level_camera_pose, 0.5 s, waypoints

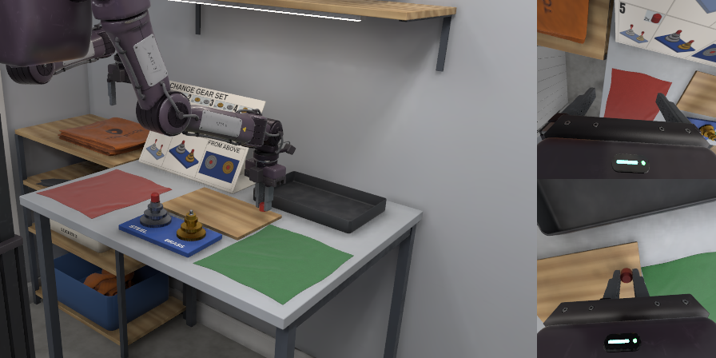R 16 626 1446, 0 100 0, 73 0 -69, 21. L -421 444 1767, 0 100 0, 88 0 -48, 110. Base. Camera 674, 2 36 93, 100 -5 0
R504656611500600500573500431021 L395611692500600500588500452110 B500500500

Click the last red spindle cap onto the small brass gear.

R479643592500600500573500431010
